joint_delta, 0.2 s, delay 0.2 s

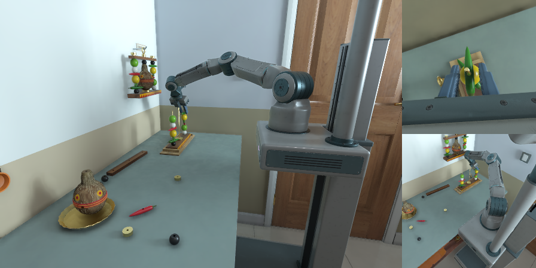R joints 50 72 50 59 -87 78 -70, 618 -447 186, -14 -56 -82, -97 25 0, 30. Torso joints 592. Base. Camera 229 862 434, 20 -94 -28, -98 -21 1

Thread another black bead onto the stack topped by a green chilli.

R503482503505511508492514 B500500500
